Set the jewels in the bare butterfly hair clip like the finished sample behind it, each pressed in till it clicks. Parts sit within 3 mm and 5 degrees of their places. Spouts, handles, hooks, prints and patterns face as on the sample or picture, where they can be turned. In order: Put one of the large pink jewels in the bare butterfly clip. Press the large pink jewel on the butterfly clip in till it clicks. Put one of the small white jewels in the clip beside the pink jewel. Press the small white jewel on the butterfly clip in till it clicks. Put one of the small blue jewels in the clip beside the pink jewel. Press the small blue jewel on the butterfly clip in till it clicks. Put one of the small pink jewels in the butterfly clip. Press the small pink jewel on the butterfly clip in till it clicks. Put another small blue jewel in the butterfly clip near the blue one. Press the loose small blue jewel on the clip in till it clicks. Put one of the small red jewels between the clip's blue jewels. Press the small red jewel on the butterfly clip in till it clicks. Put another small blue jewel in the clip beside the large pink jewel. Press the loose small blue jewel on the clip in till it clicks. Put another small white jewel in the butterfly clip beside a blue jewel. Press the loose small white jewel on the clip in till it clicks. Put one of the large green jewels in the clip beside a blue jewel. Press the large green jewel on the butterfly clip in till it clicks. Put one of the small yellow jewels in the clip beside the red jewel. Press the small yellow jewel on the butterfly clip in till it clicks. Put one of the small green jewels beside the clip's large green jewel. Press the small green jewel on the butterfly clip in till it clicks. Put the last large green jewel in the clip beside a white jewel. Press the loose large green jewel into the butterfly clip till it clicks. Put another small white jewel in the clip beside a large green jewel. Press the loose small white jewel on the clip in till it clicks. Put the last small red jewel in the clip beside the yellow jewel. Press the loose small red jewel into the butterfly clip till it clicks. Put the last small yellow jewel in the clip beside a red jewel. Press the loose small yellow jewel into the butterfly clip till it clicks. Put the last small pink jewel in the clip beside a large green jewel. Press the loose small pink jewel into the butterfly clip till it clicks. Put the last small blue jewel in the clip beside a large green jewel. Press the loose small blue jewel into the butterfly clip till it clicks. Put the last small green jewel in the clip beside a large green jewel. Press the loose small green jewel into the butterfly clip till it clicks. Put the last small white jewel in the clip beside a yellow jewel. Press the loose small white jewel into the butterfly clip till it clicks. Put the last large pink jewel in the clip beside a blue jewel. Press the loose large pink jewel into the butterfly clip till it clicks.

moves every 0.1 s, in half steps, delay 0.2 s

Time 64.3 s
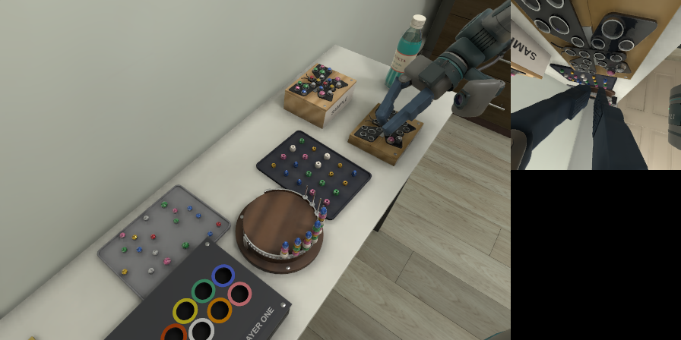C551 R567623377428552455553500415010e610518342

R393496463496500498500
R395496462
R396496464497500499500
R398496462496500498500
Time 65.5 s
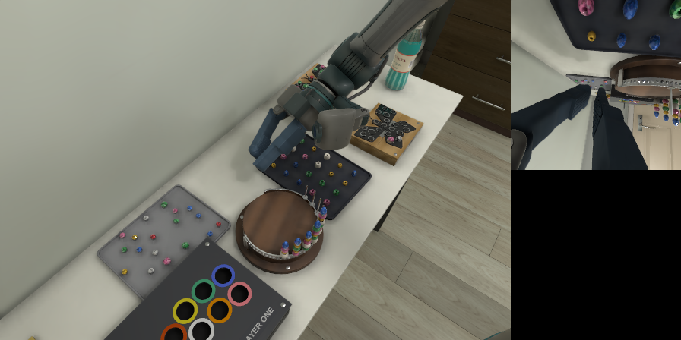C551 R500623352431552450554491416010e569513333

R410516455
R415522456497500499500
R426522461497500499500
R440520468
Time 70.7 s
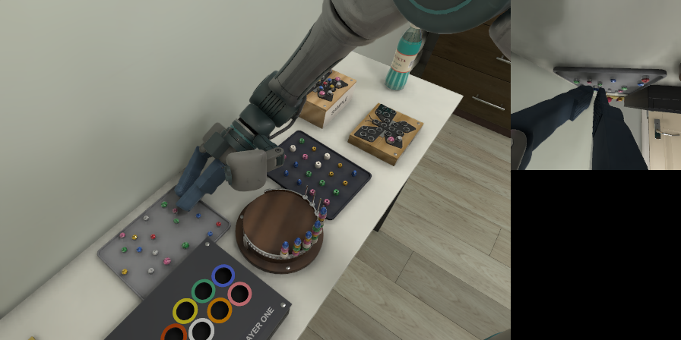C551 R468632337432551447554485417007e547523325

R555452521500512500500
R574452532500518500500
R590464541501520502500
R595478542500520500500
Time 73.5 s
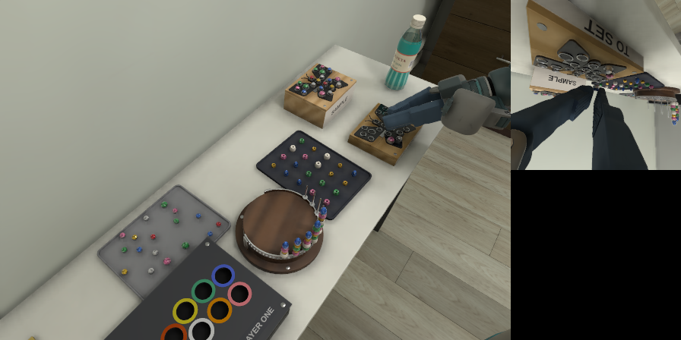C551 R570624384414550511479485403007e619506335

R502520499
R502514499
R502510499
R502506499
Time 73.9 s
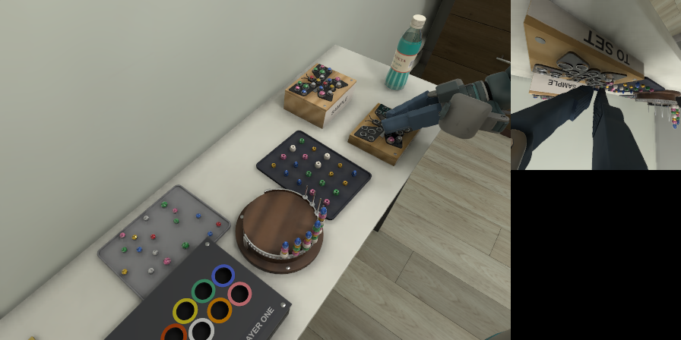C551 R570627384414550511479485403007e619508337

hold
hold
hold
R501496497500500500504
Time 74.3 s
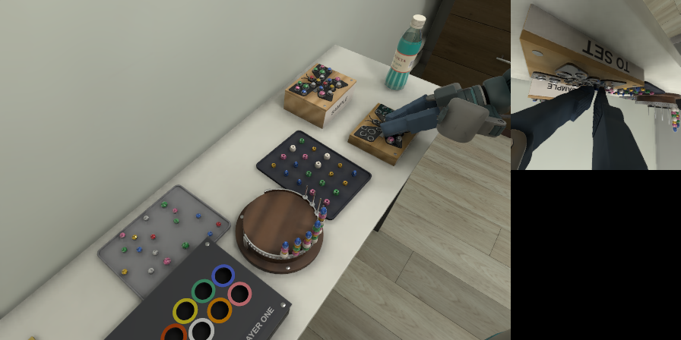C551 R570629384414550511479485403005e620510338

hold
hold
hold
hold
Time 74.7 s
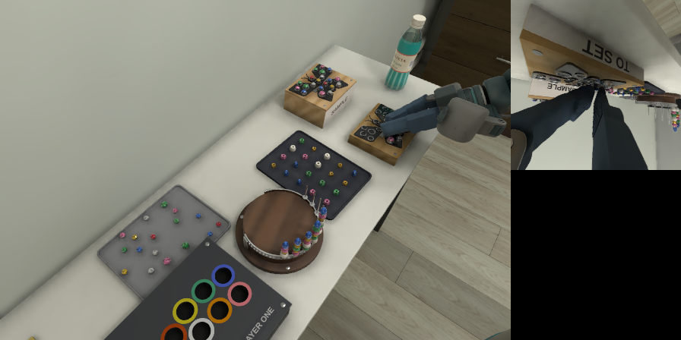C551 R570629384414550511478485403009e620510337

hold
R501494497
R501490497
R502486499509500499500
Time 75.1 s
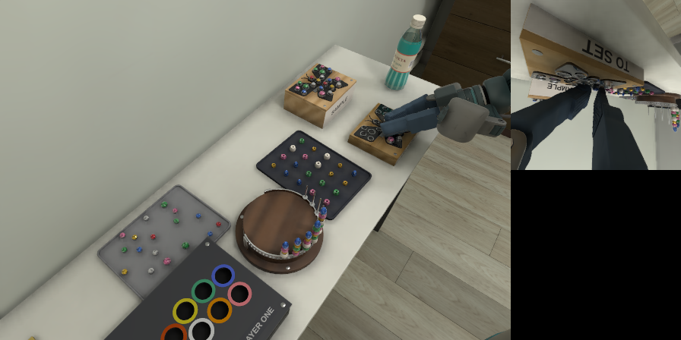C551 R570629384414550511478485403010e620510337

R504484499519500497500
R511486505523500494500
R516488509518500495500
R513492508511500498500
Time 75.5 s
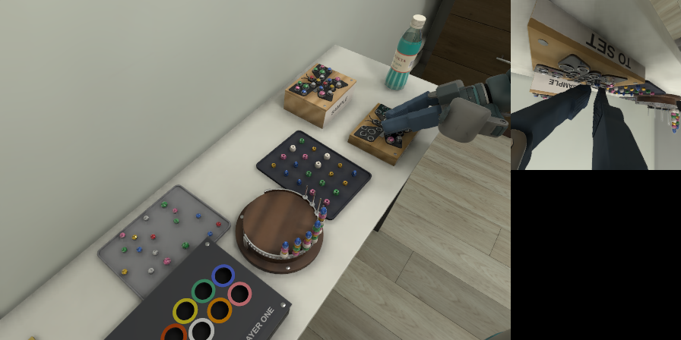C551 R570627384415551515478492403010e620507336

hold
hold
hold
R501500497
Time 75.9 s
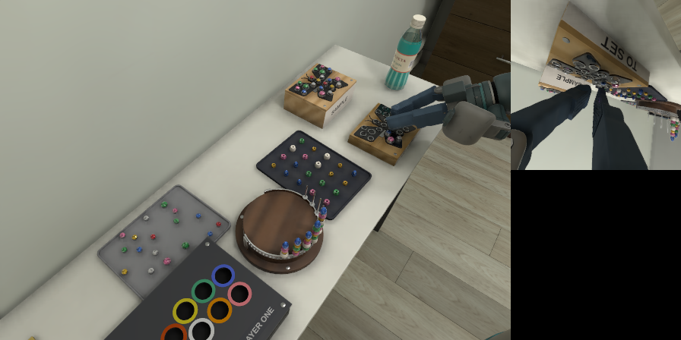C551 R572626386416551519478501402010e621506335

R501504497
R499508498
R499510498
R496512498
R498516497
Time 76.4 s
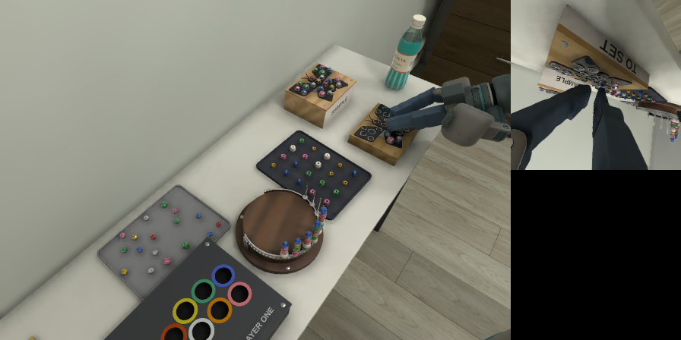C551 R572627386416551519478500402010e621507336

hold
hold
R496514498501500497500
hold
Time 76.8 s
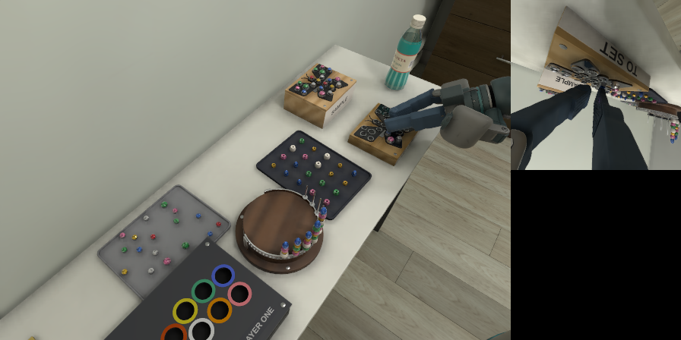C551 R572627386416550519478501402010e621508336

hold
R497516495
R497518495
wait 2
R499504496
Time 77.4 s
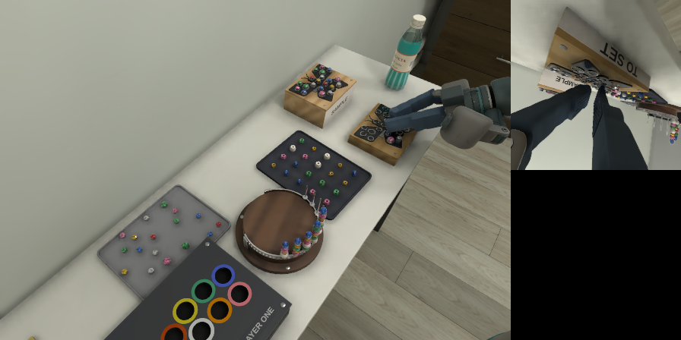C551 R572628386415550519478502402010e621508337

R499488496
R501476497
R499468496
R489470491500498500500
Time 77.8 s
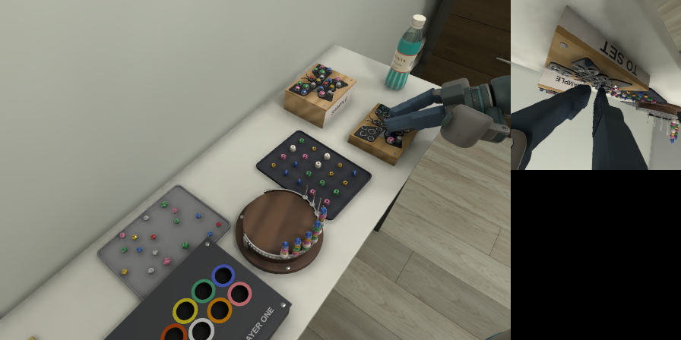C551 R572627386416551519478501402010e621507336

R470476484498494501500
R444484475497490499500
R422492463497488499500
R408498456496486501500
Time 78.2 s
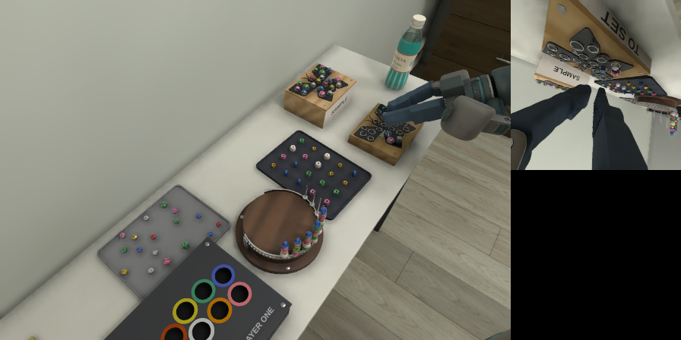C551 R568621384416551517481500402010e618502334

R405498455497484502500
R405496455497484502500
R402496455497484502500
R402496455496484501500
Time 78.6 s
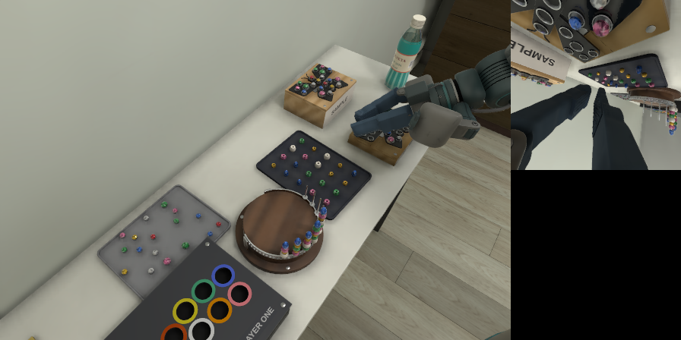C551 R549621375414551506491498400010e607501334

R402496455496484501500
R404496454497484499500
R404496454497484499500
R405496455497484502500
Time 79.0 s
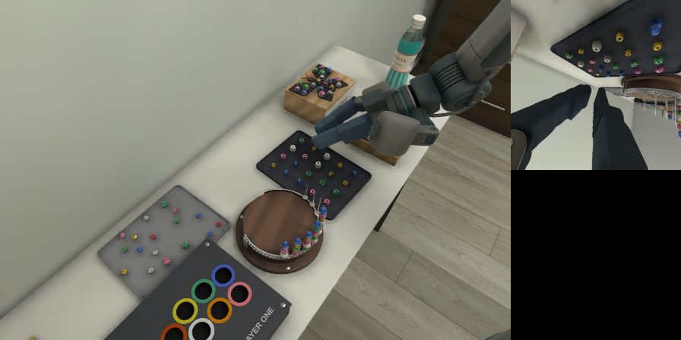C551 R528621366414551495502494400010e592501333

R403498456497484502500
R402498455496484501500
R402496455497484499500
R404498454497484499500
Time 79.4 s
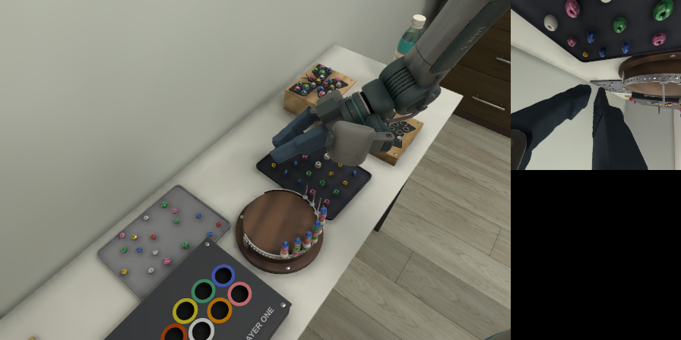C551 R508621357415551484514492401010e578502330

R405500455496484501500
R405506455496484501500
R405512455497486499500
R407522454497486499500
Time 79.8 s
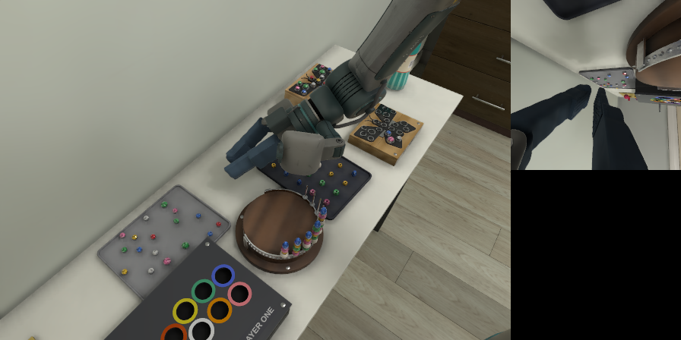C551 R488622348418551472525489404010e564504326

R412526458497486499500
R426526465497488499500
R443522473498492501500
R466514482498494501500
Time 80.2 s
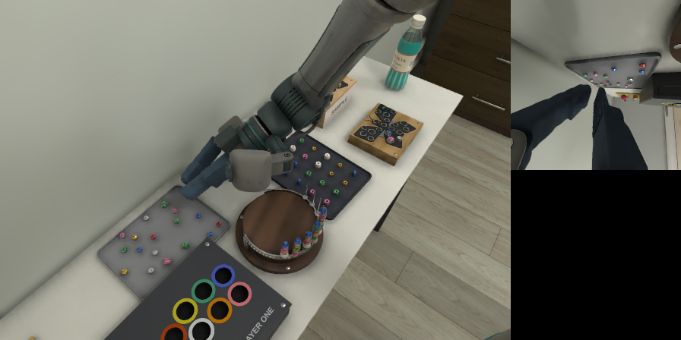C551 R468627339423551463535486408010e551512323

R482508491
hold
R499498498
hold
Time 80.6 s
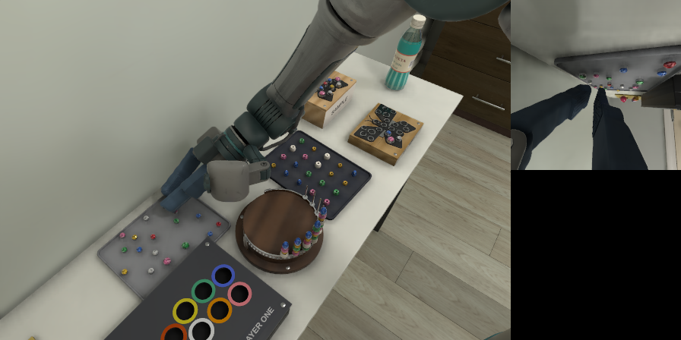C551 R461630336424550459539485409010e545518321

hold
R499506496
R497514495
R498518497
R499516498
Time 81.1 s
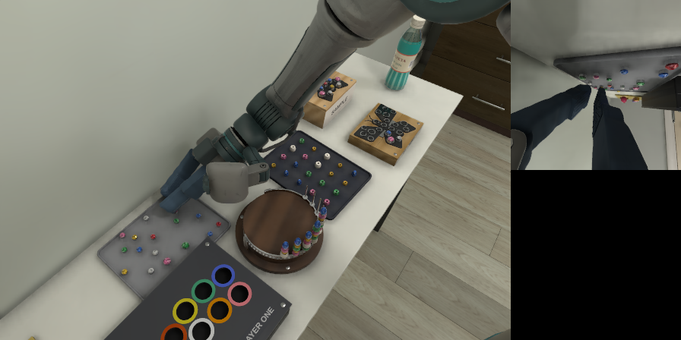C551 R461631336424550459539485409010e545519321

R499512498
R499506498
R501504497
hold
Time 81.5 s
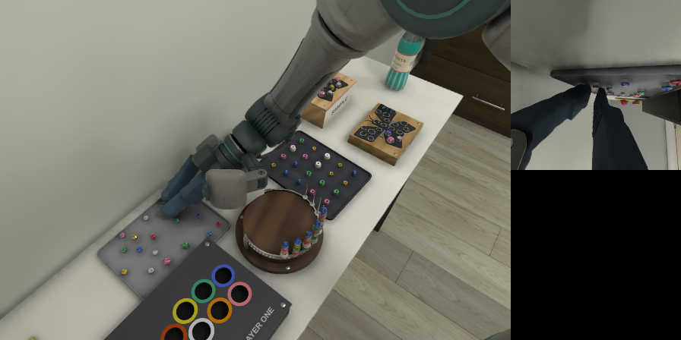C551 R461635336424550459539485409010e544522322

R502500499
R500498500
hold
hold
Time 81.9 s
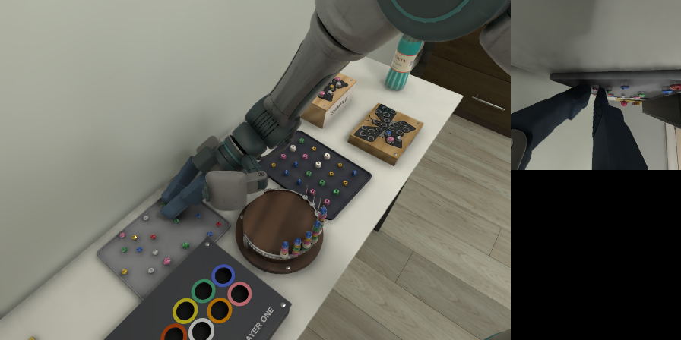C551 R461635336424550459539485409010e543523322

hold
R501498497500500500503
R501498497500500500503
R501498497502500499503
R501498497502500499495
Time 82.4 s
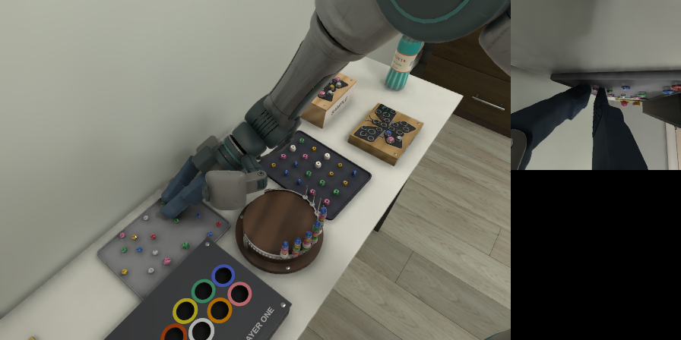C551 R460635336424550459539485409010e543523322

hold
hold
hold
R501498497501500502497
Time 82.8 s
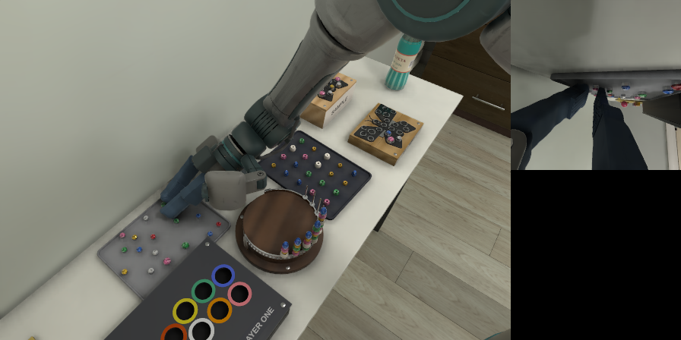C551 R460635336424551460539486409013e543523322

hold
R500500500500500500508
hold
hold
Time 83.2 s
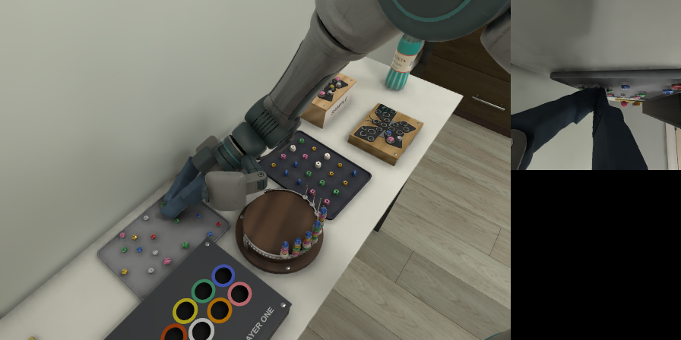C551 R460635336424551460539486409000e543523322

hold
hold
hold
hold
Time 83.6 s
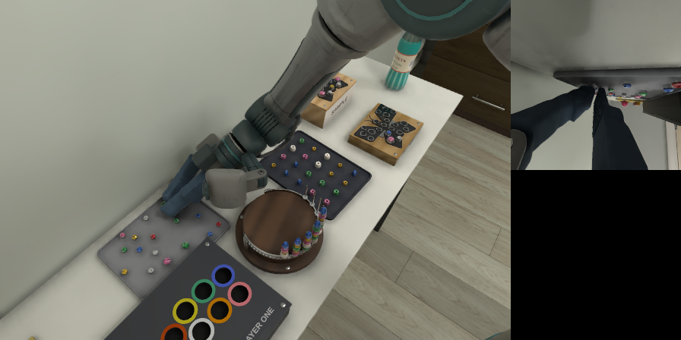C551 R461635336424551460539486409005e543522322

hold
R502502492
R502500492
R502498492
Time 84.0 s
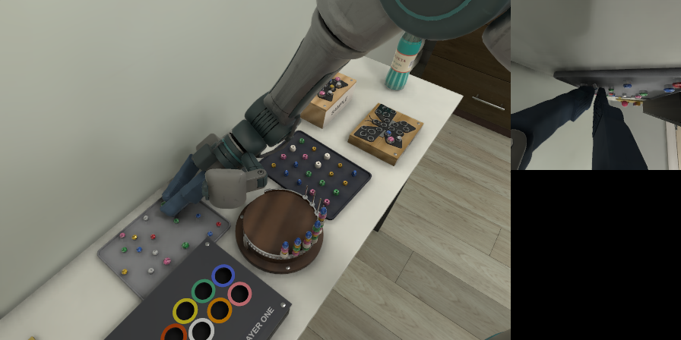C551 R460635337424551460539486409005e543522322

R502498492
R503496493
R501494494
R501492497
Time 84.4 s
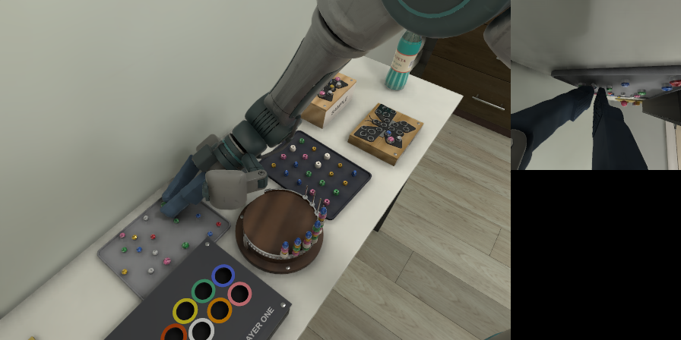C551 R461634336424551460539486409006e543522322

R501490497
R502488499
R502488499
hold
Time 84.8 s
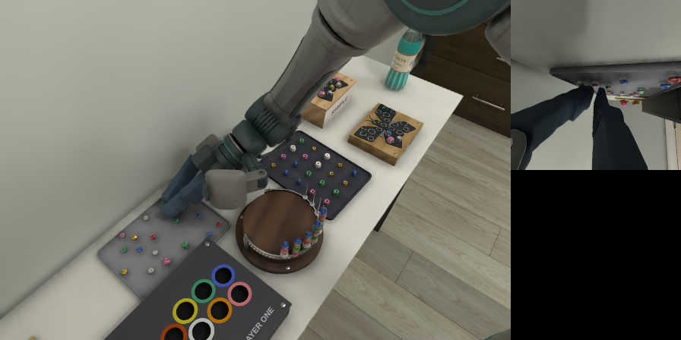C551 R461634335424551460539486409006e544521322

hold
hold
R500492500500506500504
R501488502500514500500
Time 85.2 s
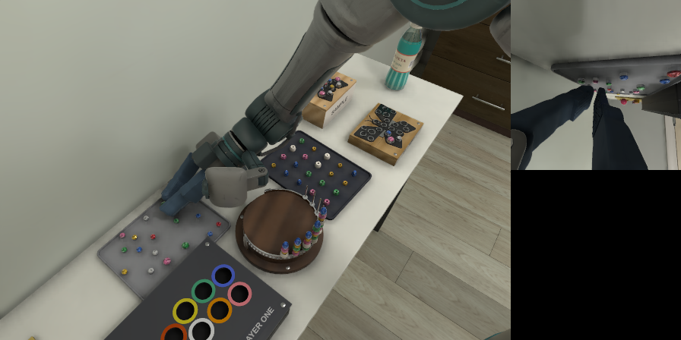C551 R461633335424551460539486409006e544520321

R503486501500518500500
R503490501500518500500
R500494500500512500500
hold
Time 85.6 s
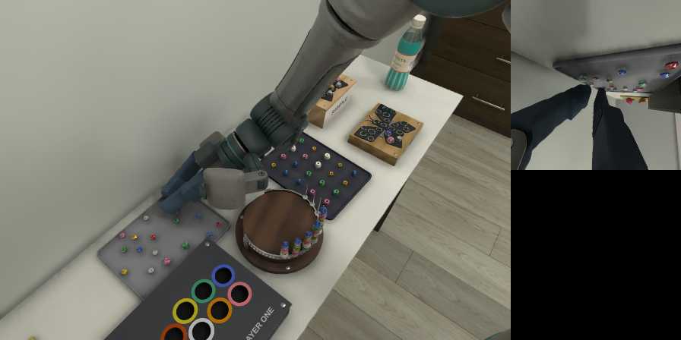C551 R461631336420551467530486406010e544517320

hold
hold
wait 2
R499502498
R498508497
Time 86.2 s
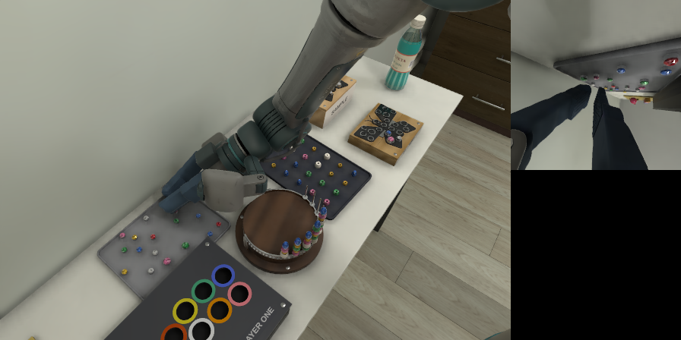C551 R461631336419551470526485405010e544515320

R497514495501500502500
R498516497
R501512497
R500506500
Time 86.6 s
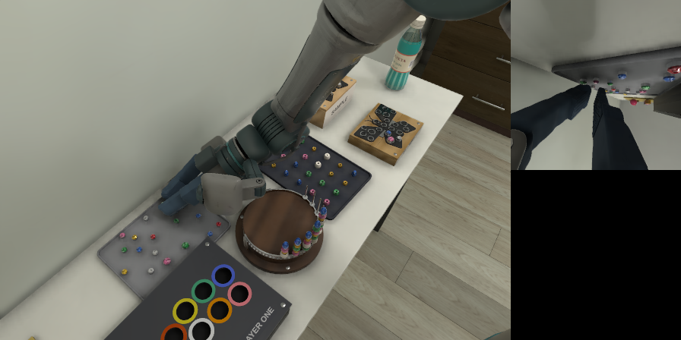C551 R460633336419550470527486405010e544517320

R501502497
R501502497
R502500499
R500500500
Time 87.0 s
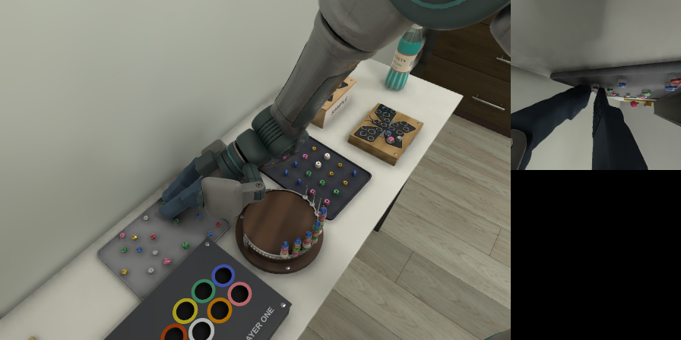C551 R460635336419550470527486405010e543519320

R500498500
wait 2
R500498500500500500503
R500498500500500500503
R501498497500500500503
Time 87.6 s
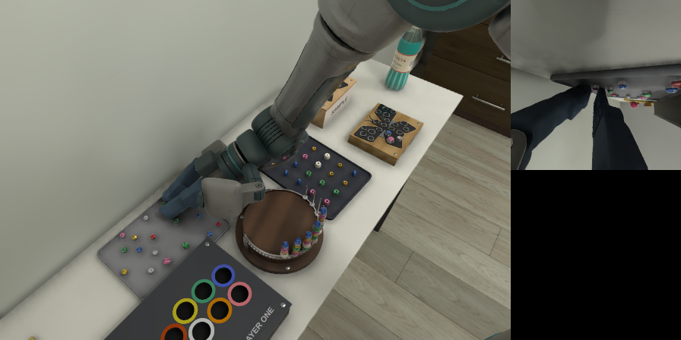C551 R460635336419550470527486405010e543520321

R501498497500500500495
hold
hold
hold
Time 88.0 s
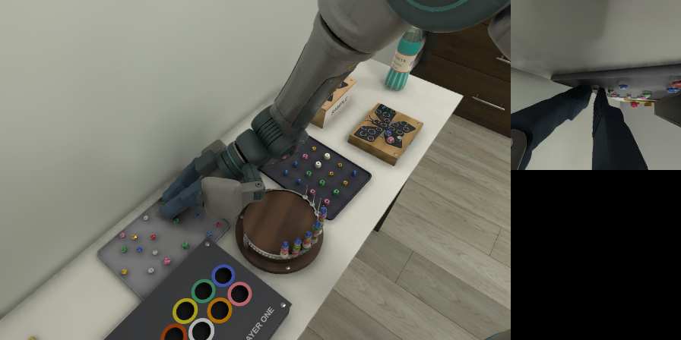C551 R460635336419550470527486405007e543520321

hold
R501492497
R502488499
R502480499
R504476499
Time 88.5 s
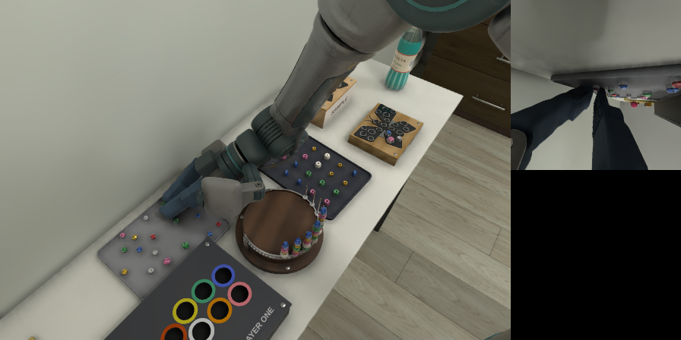C551 R460635336419550470527485405007e543520321

R504480499
hold
hold
hold
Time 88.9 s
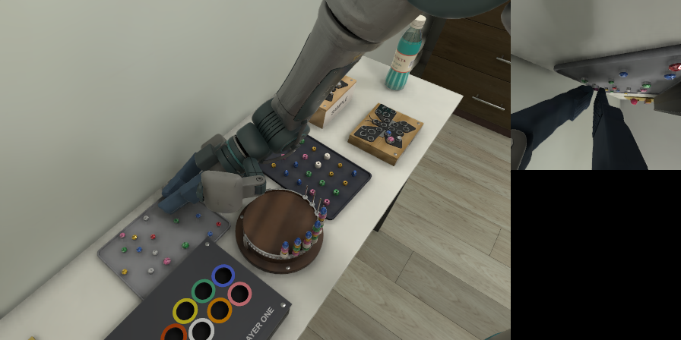C551 R460632337419550470527486405007e544517320

R512482504
R529464514
R556452530501502502500
R577452543
